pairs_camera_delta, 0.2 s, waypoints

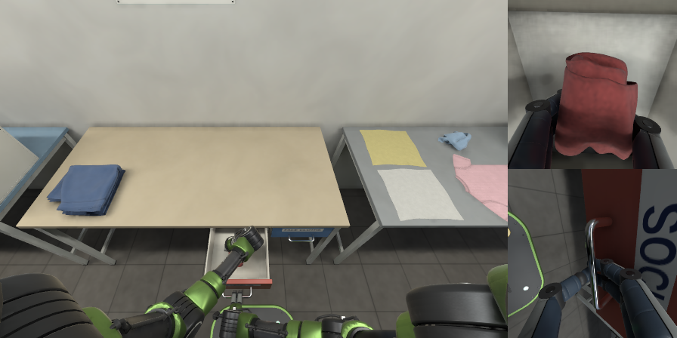R -68 544 891, 0 -10 99, -1 -99 -10, 0, tips 0 -2 143, 12 1 145, -12 2 145. L -74 386 969, 3 56 83, -100 -3 6, 23, tips 0 20 146, 12 -20 147, -12 -19 147. Base. Head 0 52. Camera 1697, 0 -62 -78

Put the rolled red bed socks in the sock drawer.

R: position x=+0 y=-1 z=-2 rotation rx=-0.1 ry=+0.0 rz=+0.0 grip=+1 thumb thumb_x=+0 thumb_y=+21 thumb_z=-14 index index_x=+0 index_y=-17 index_z=-10 middle middle_x=+0 middle_y=-16 middle_z=-9 | L: position x=+0 y=+7 z=+8 rotation rx=-0.4 ry=+0.0 rz=+0.3 grip=-2 thumb thumb_x=+0 thumb_y=-1 thumb_z=-1 index index_x=+0 index_y=+1 index_z=+0 middle middle_x=+0 middle_y=+0 middle_z=-1 | base forward=+0 left=+0 turn_left=+0.0 | head pan=+0.2 tilt=+0.0
